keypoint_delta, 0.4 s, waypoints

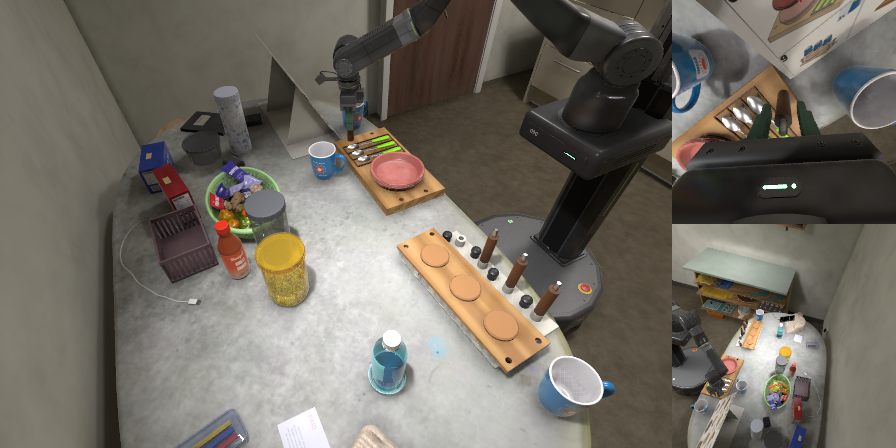R 14 654 1064, 1 100 0, 11 0 99, 36. Base. Camera 748, -4 73 68, 100 5 0

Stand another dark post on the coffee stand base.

R503463495501500501500500501 B500500500
